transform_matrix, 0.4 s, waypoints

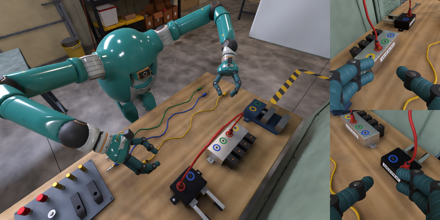R 596 -288 133, 57 56 -60, 77 -63 14, 32, tips 0 -25 145, 12 24 147, -12 24 147. L 593 138 132, 51 -73 -45, -85 -49 -16, 32, tips 0 25 146, 12 -24 147, -12 -24 147. Base. Camera 787 -375 586, -52 42 -75, 68 73 -6
right matrix: 0.294 0.766 0.572 0.596 0.538 -0.627 0.563 -0.288 0.790 0.142 -0.596 0.133; gripper: 0.032; thumb: 0.000 -0.025 0.145; index: 0.012 0.024 0.147; middle: -0.012 0.024 0.147
left matrix: 0.102 -0.855 0.509 0.593 -0.470 -0.492 -0.732 0.138 0.877 -0.165 -0.452 0.132; gripper: 0.032; thumb: 0.000 0.025 0.146; index: 0.012 -0.024 0.147; middle: -0.012 -0.024 0.147
base: 0.000 0.000 0.000

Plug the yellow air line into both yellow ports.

right matrix: 0.293 0.892 0.344 0.562 0.839 -0.413 0.355 -0.299 0.459 0.184 -0.869 0.129; gripper: 0.033; thumb: 0.000 -0.026 0.145; index: 0.012 0.025 0.147; middle: -0.012 0.024 0.146
left matrix: 0.053 -0.970 0.238 0.570 -0.813 -0.180 -0.554 0.186 0.580 -0.164 -0.798 0.125
